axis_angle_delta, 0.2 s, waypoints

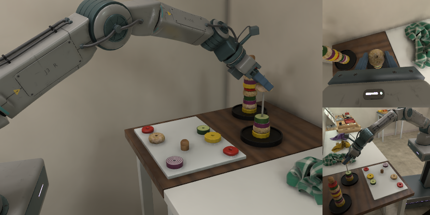R 815 335 186, 71 -1 -71, 0 -100 1, 50. Camera 395 -552 494, 11 93 -36, 99 -14 -6

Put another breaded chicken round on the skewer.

position: 0.0 0.0 -4.6; gripper: 4.8
